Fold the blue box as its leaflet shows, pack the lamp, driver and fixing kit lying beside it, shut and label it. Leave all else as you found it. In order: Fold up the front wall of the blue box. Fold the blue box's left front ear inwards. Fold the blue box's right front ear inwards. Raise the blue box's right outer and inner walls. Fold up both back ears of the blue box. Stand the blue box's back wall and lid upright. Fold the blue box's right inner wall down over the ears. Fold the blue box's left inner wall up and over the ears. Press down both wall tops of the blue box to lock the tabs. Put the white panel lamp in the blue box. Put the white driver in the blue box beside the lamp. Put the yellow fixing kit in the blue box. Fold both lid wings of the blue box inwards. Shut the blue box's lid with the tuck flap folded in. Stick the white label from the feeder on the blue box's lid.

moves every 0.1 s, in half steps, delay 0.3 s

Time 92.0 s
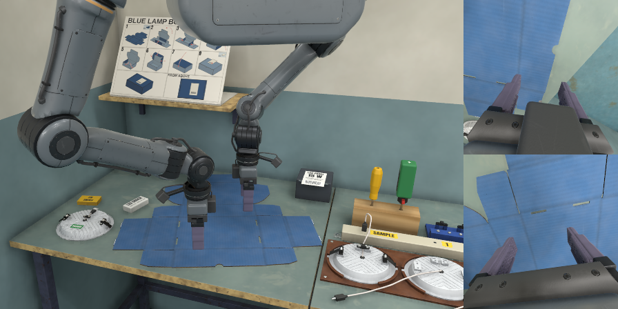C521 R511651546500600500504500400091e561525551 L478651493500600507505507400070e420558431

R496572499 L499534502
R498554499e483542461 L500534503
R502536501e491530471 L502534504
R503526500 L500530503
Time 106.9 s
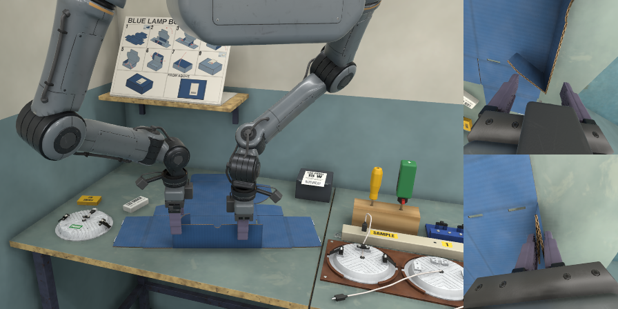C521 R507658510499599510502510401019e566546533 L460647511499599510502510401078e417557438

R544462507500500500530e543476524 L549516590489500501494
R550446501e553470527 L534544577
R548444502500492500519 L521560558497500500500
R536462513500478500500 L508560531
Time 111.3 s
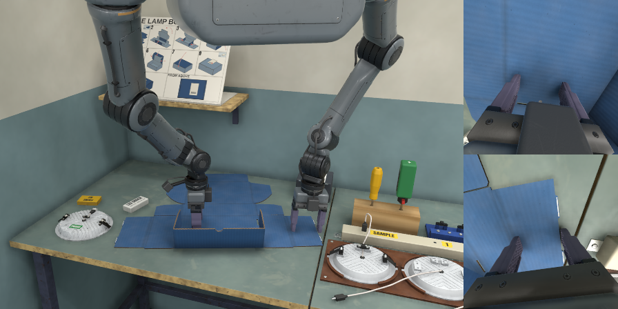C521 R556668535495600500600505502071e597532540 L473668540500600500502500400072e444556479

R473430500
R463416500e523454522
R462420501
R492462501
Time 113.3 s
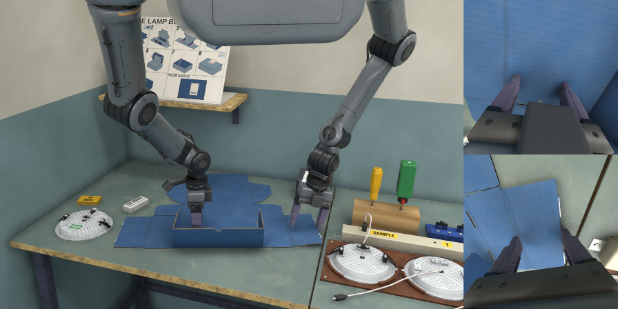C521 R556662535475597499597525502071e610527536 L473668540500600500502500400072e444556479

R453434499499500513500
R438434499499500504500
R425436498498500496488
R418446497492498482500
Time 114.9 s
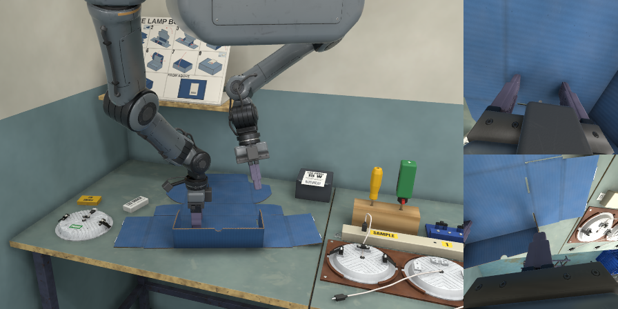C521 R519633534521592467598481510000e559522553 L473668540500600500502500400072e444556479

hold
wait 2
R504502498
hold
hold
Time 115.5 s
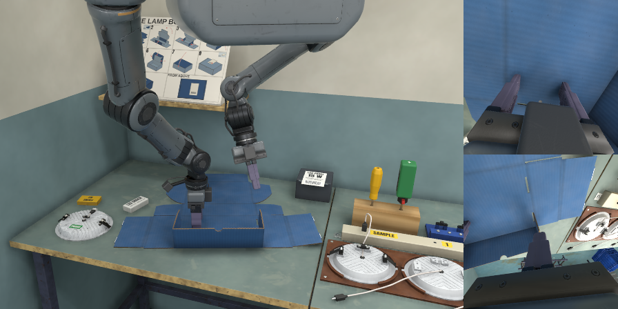C521 R518633534523592467597479510000e558522553 L473668540500600500502500400072e444556479

hold
R551498502511502512540
R602494504522504524540
R631504502526506528540
R622522500526506531540e678470466
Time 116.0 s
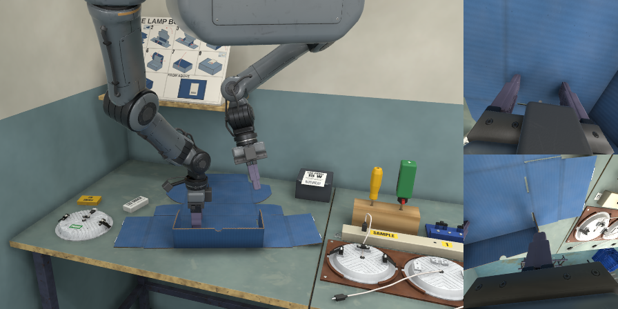C521 R519633534521592468598481510000e565521554 L473668540500600500502500400072e444556479

R620538499525506529540
R613550501525504527538
R584576501520504520500
R548596502514502515500
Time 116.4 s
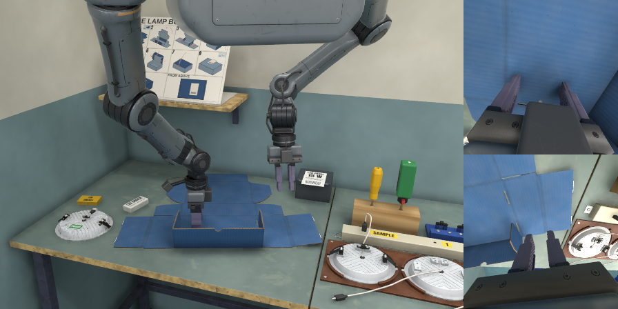C521 R546636535500599486600500504039e604515548 L473668540500600500502500400072e444556479

R519568503
R508524499503500503500
hold
hold
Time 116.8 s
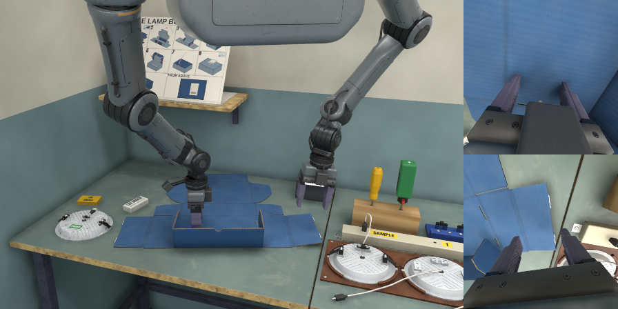C521 R561653535487599499599513503070e612521539 L473668540500600500502500400072e444556479

hold
hold
hold
R500500500
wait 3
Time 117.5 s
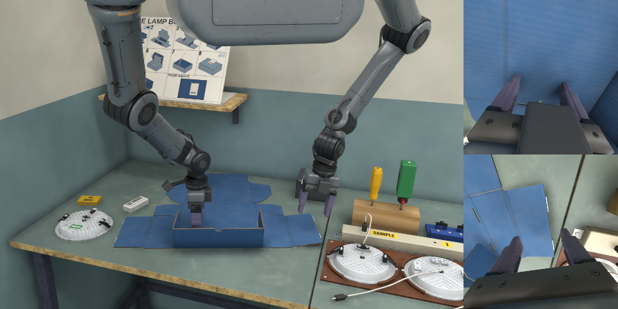C521 R561654535486599500599514503070e612521539 L473668540500600500502500400072e444556479

R492546501499500492500
R482586500500500484500
R480574496499500489500e429556499
R494538498e462528498
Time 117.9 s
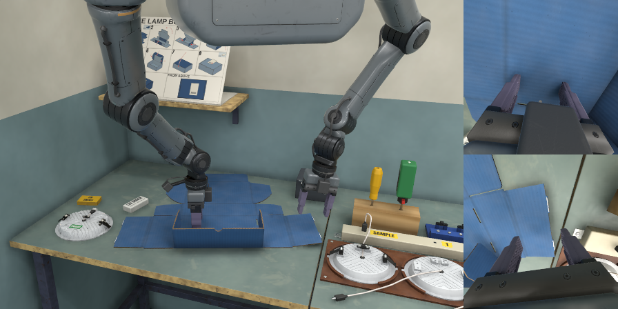C521 R561658536488599500599512502070e609524539 L473668540500600500502500400072e444556479

R493514502e483512498
R484504497e487506499
R481502497
R480498499
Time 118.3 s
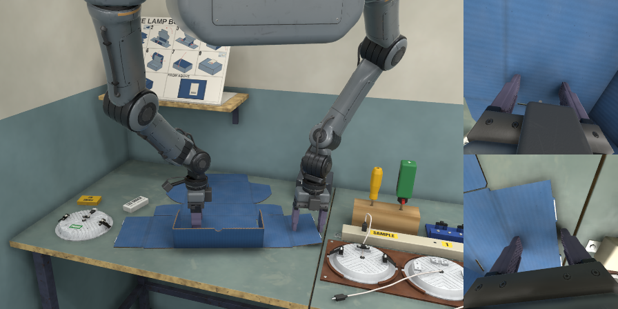C521 R557668535494600499600506502070e599532539 L473668540500600500502500400072e444556479

R484490500
R484476500
R482452500
R476432500
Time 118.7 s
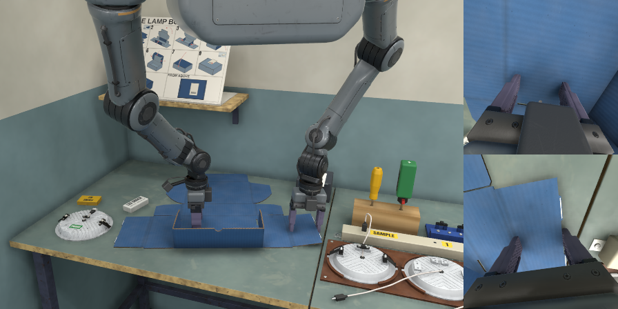C521 R555668535495600500600505502072e597532539 L473668540500600500502500400072e444556479

R467420498
R469422499
R497462500
R534512500e514494496
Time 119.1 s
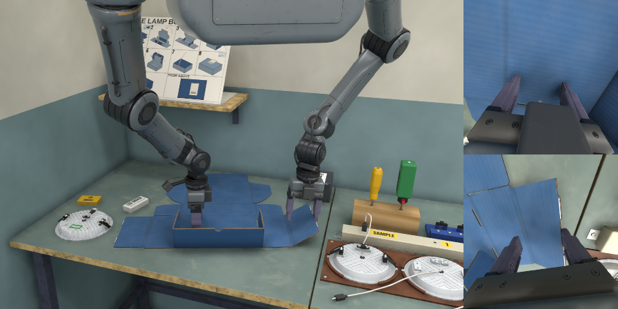C521 R551654535494600500600506502070e603525542 L473668540500600500502500400072e444556479

R545554500
R536576502
R523572498
R514554499
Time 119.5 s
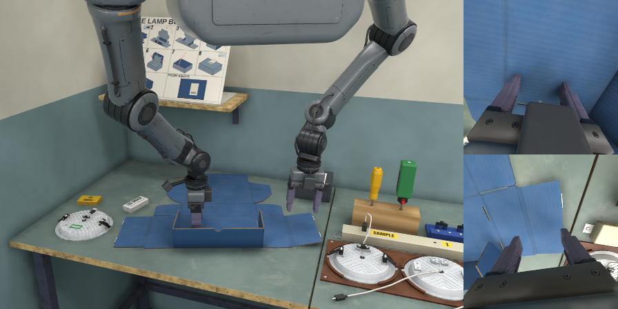C521 R555655535494600499600506502070e605524542 L473668540500600500502500400072e444556479

R503534500
R496520499
R486508501
R477500502500500503500
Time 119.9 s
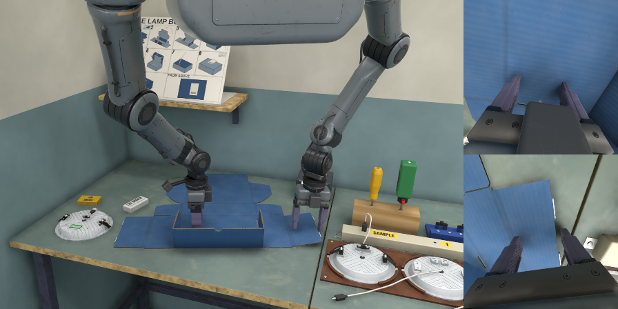C521 R558667535493600499600507503070e600532539 L473668540500600500502500400072e444556479

R476488500500500516500
R486474498499500528500
R487464499500500537500
R487456499500500537500
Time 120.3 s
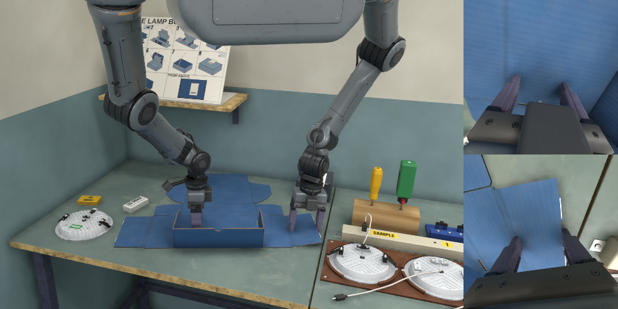C521 R555667535490600499599510502072e600532538 L473668540500600499502500400073e444556479

R484444500499500528500e548460497
R479436500500500521500e538460502
R469434499500500516500e530466502
R462434498499500510500e522468506
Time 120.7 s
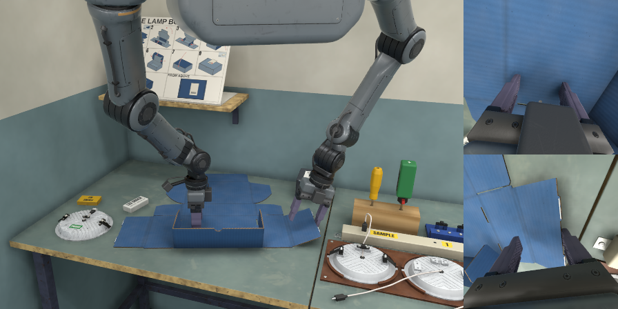C521 R553658535467595499594533502070e611525537 L473668540500600500502500400073e444556479

R448436499500500503500
R433438498498500493488
R419446496490500481500
R412456498482498469466
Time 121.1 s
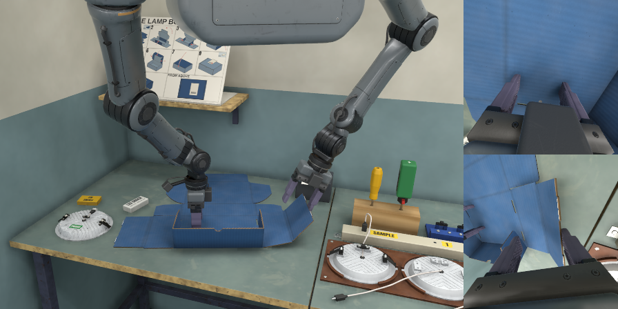C521 R545644535461592499592539502070e616517538 L473668540500600500502500400073e444556479

R415472500477496462500
R425486501477494459460e344514558
R443496498479492458472e340512541
R463500500479492458471
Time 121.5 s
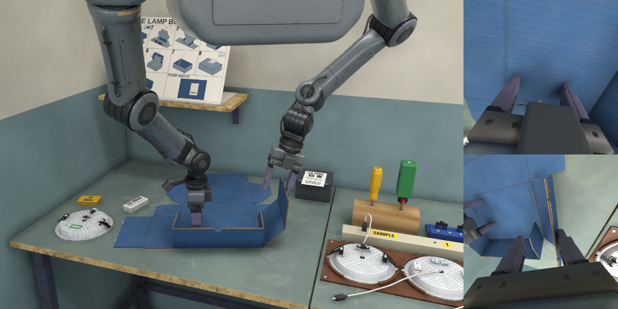C521 R527634534481597488598520500043e598518549 L473668540500600500502500400073e444556479

R489500501479492460500
R503502500481492467500
R504506501487494478500
R499504502495496488500
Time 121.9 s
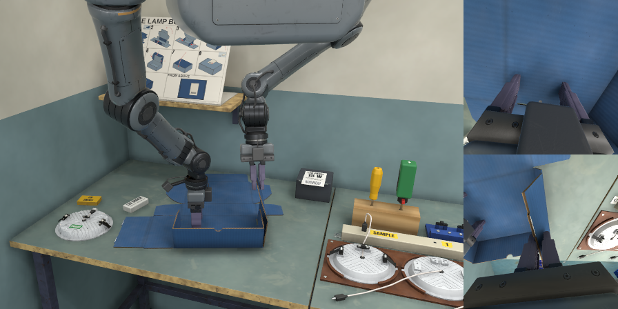C521 R518633534512595471599489506007e567520555 L473668540500600500502500400073e444556479

R497504503
hold
hold
R516504503500498497500
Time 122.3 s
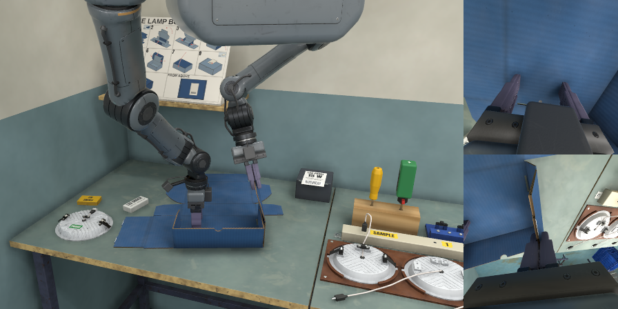C521 R518633534524591467597478510006e556521553 L473668540500600500502500400073e444556479

R531506503501496493500
R549516505501494490500
R560524504501494487500
R560536504501494487500
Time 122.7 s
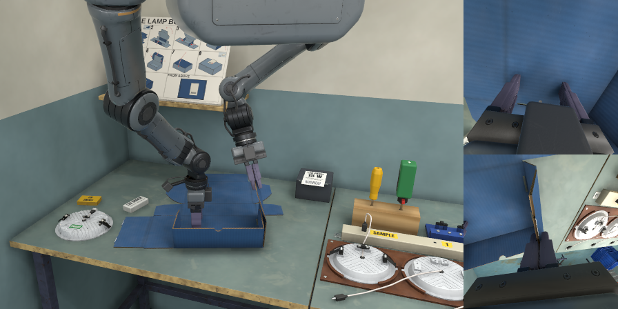C521 R520633534526591467597476510006e556522553 L473668540500600500502500400073e444556479

R556546503501492487500
R546556502501490487500
R537558503502490489500
R523538501502492491500
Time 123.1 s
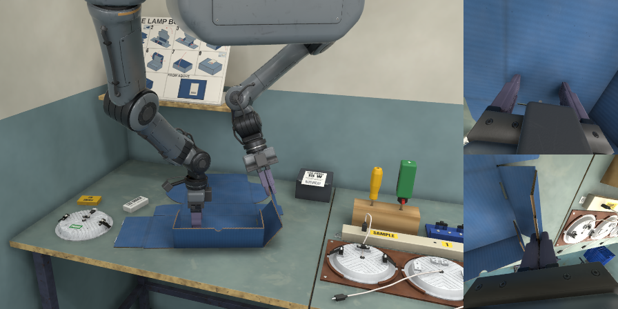C521 R532640534535588467594467512007e556525551 L473668540500600500502500400072e444556479

R513512501501496498500
R510488501501502520500
R513468501500510540500
R508458499498516551500
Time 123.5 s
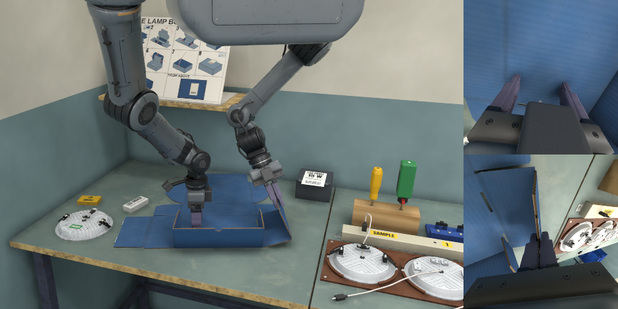C521 R536648535540586468592463514007e552530547 L473668540500600500503500400072e444556479

R500460500497520556514
R497470500498518546500
R502484501500510527534
R510492501500508521500
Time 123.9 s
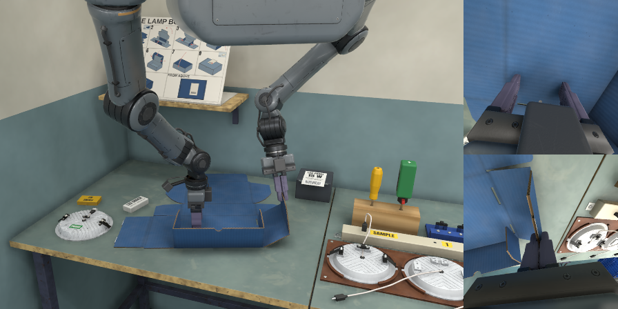C521 R538641535504594466600497504006e585521552 L473668540500600500503500400072e444556479

R524488500498510527500
R538466499499510528500e587466473
R540440500499510523519
R524448515505506510500 L503514487
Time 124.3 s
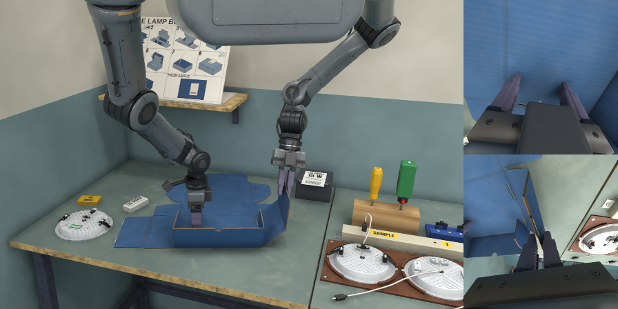C521 R540638535482592466598517496029e601518548 L473668540500600500503500400072e444556479

R501480533515500495507 L505512476
R482500532520496489500 L507510453501498498500
R481508518523496486508 L502510430
R482508508522496484500 L500510421
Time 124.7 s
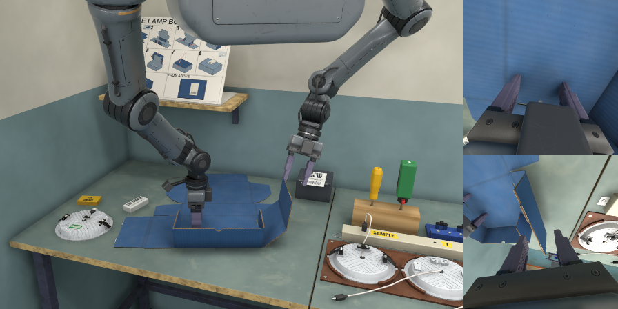C521 R545628539474592472597525494055e613510545 L473668539500600500502500400071e444557477

R482508508522496484507 L498510416
R481508518524496484500 L499510428
R481508534524496484500 L498510445500498500500
R487506531518496489500 L499510465
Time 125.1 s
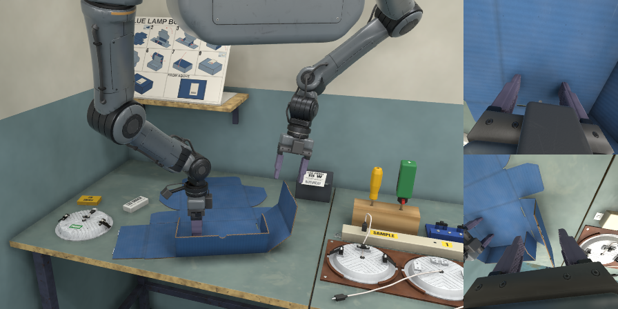C521 R541630543485598487599515500070e607512548 L474668525500600500503500400071e437561464

R494502516 L499510480
hold
L499510489
hold
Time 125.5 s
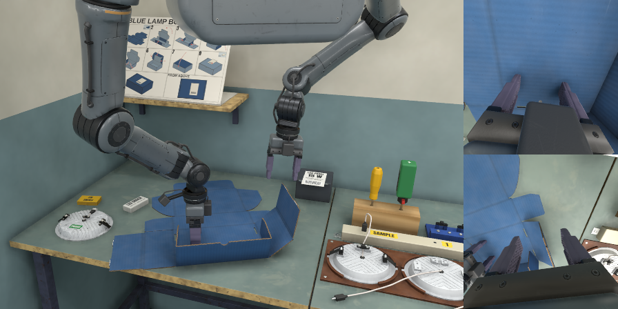C521 R537631548493600500600507504070e600513551 L474668518500600500504500400071e434561458

hold
R501502496
R500502494
R500502494
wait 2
R496500507500498500500 L498458490500484500500
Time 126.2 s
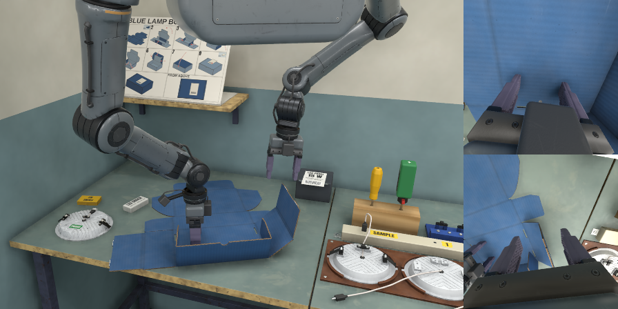C521 R537631548493600500600507504070e600513550 L474668518500600500504500400071e434561458

R491500519500494500500 L495406493500466500500
R488500526500492500500 L478388510501454498500
R488500529500490500500e478494513 L465400522500450497500
R489500528500492500500 L455426527498444499500
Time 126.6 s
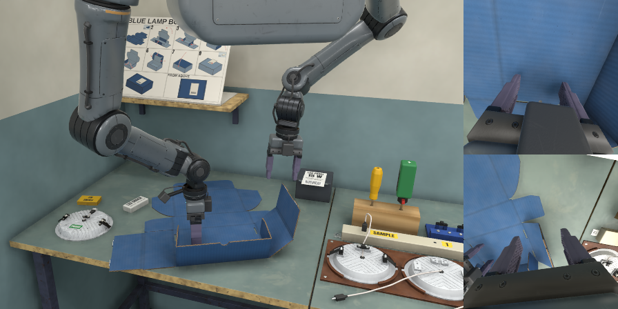C521 R537631550493600499600507506070e599513551 L474659517500600500517499401072e433562451

R489500525500492500500 L451448529497438500497
R491500526500492500500 L450460530497436497500
R491500526500492500500 L455466530497440497500
L472480520498464499500
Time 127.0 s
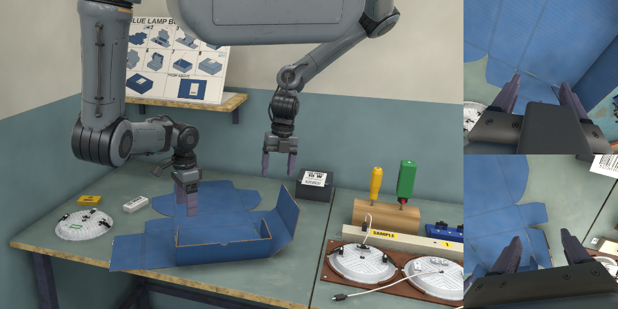C521 R534631556493600499599507513070e595512553 L465641523502600500556498417072e441564442

R499502504500498500500 L489494506500488500500
hold
hold
hold
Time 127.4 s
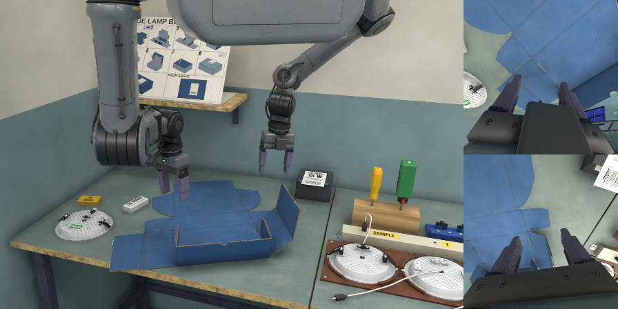C521 R533631559493600499598507517070e593512554 L458637527504600499577496436069e447564442

hold
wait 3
R499500502 L503500503
hold
hold
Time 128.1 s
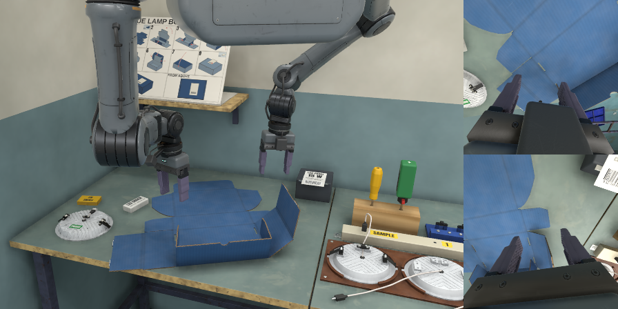C521 R533631559493600499598507517070e593512554 L458637527504600499577497436069e447564442

hold
B500499499
B503490491
B507476478
L508500507500500500500 B510464466
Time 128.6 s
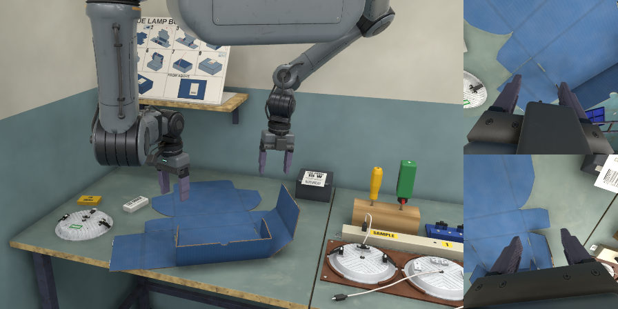C521 R533631559493600499598507517070e593512554 L459637527504600499577497436069e447564442

R509498505 B511459461
B510463466
B506476478
hold
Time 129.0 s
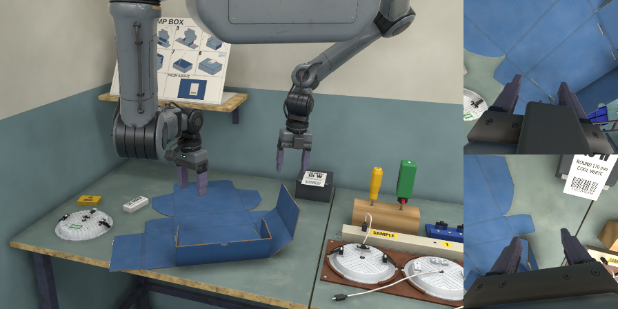C521 R555631565493600499599507508070e614512554 L478637540504600499571497429069e458564456

hold
hold
hold
hold
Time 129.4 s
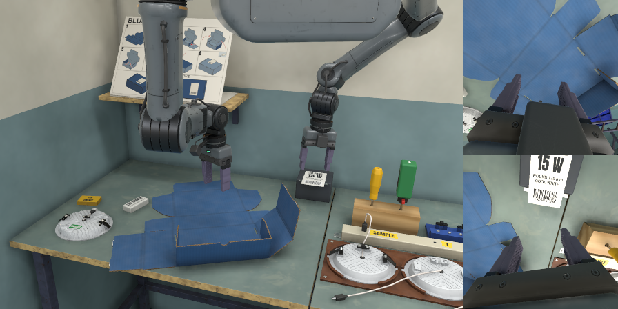C521 R564631566493600499600507504070e624512553 L487637544503600499568497427069e464564462

hold
R467522492500496500500 L452518498498472499500
R437546487500492500500 L405534494498446499500
R418554482500492500500 L382540490498436499500
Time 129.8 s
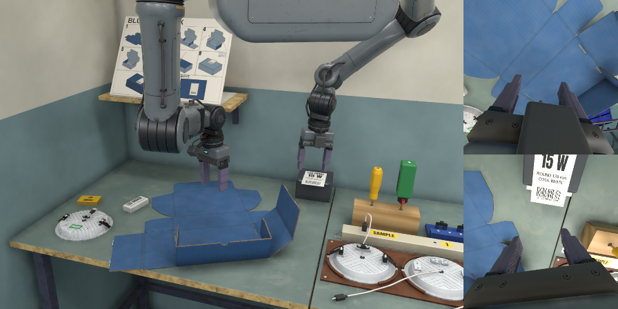C521 R564631566493600499600507504070e623512553 L486637544503600499568497427069e464564461

R424552484500492500500 L387540492498434499500
R427552487502492501500 L393540495498436499500
R425552485502492501500 L389538494498436499500
R424552484500492500500 L387538492498436499500
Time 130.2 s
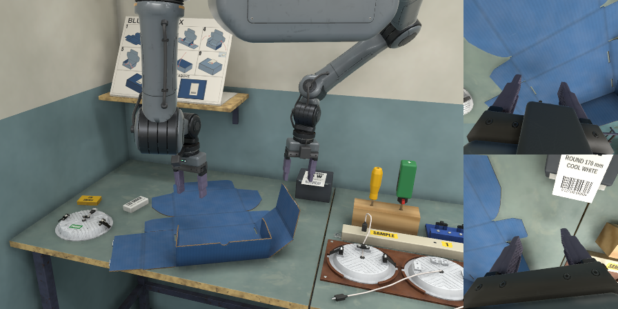C521 R549642563493600499599507510070e608521554 L464645543506600499593494465069e463564458

R430548487500492500500 L397536493498442499500
R458528490 L437522496500464500500
R489508498
hold
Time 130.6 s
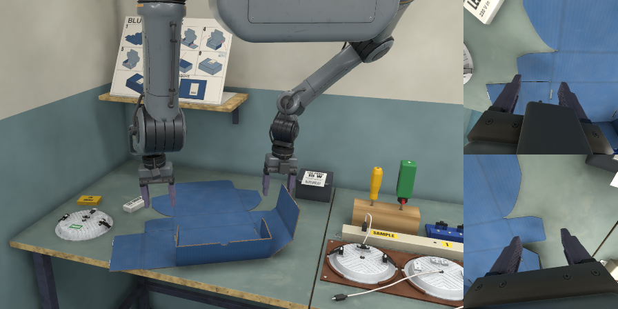C521 R532653559493600498598507516070e590531551 L440653541507600501599493511069e462564462

L503500503
hold
hold
L500500500
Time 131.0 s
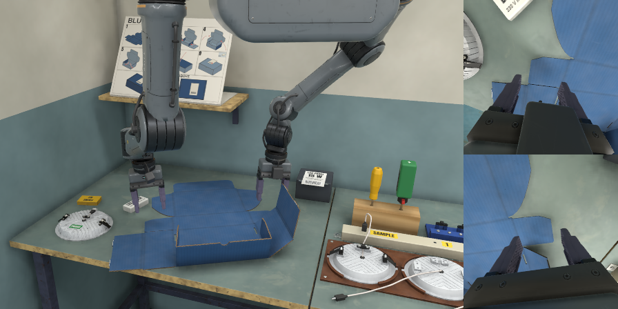C521 R531654559493600498598507516070e588532550 L438654541507600501598493517069e461564463

hold
hold
hold
R496546499 L504544501
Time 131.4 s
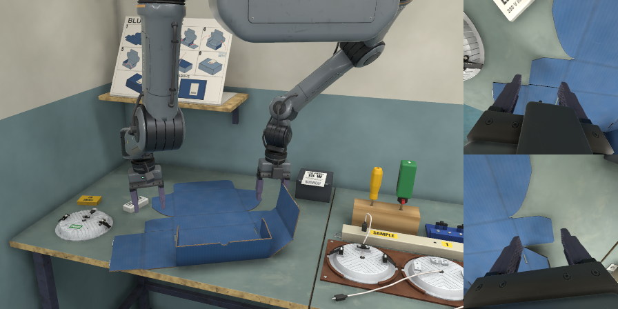C521 R531654559493600499598507516070e588532550 L437654541507600501598493516069e461564463

R491584498 L507584501
R491572495 L503570497
R493538499 L504536501
R490514502 L513514506
R483504496 L519504503
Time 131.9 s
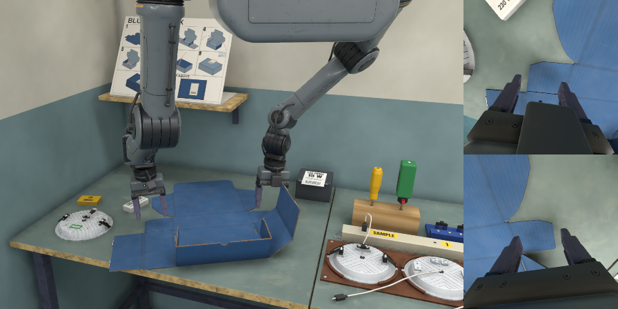C521 R530666559493600498598507516070e579539543 L438666541507600501598493516069e457564468

R478502494 L520500501
R477498496500498503500 L516498500
R483490496 L508490499
R483478496 L511478502
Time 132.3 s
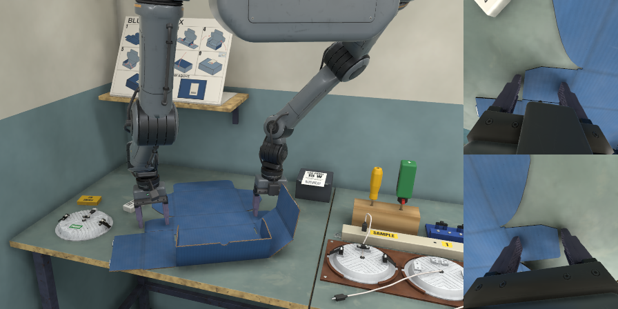C521 R528668559494600499599506516071e575540541 L441668542506600501598493516069e458563469

R483466496 L519468503500500497500
R481462497 L519464503
R494476498 L504480501
R511498499e516492509 L489502498
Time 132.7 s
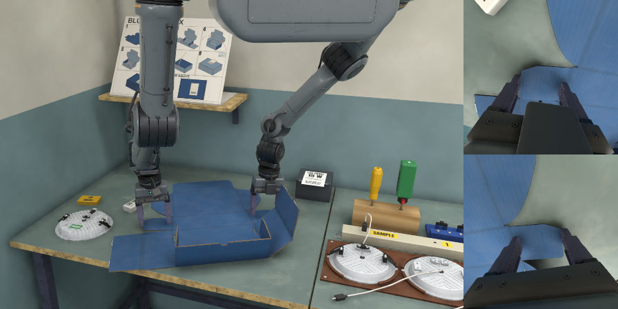C521 R527666559495600499598505517072e577538544 L441665541506600501598494517071e459564466

R518522500 L480522496
R516536503 L481534497
R506532500 L493532499
R497520500 L504520501
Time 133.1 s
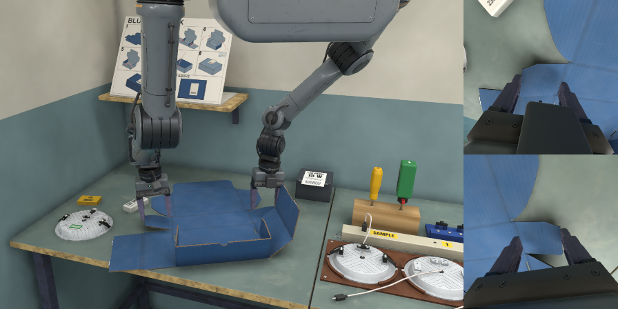C521 R528663559494600499598507517070e579537545 L440663541506600501598493517069e459564466

R487508499 L514508502
R480500496500500503500 L520500504501500498500
R477490496498500514500 L517488504502500486500
R483476496495500527500 L511474502505500473500
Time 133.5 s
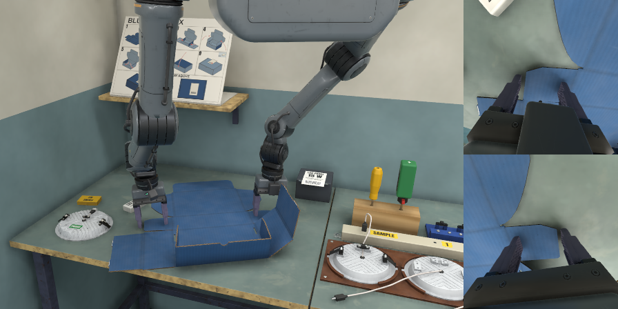C521 R529668559493600499598507517070e575540541 L439668541507600501598493517069e458563469

R484462497494500537500 L513466503506500466500
R483456496493500539500 L517462502506502463500
R477454496494500534500 L521460503505502467500
R468456494496500529500 L530462502504500474500
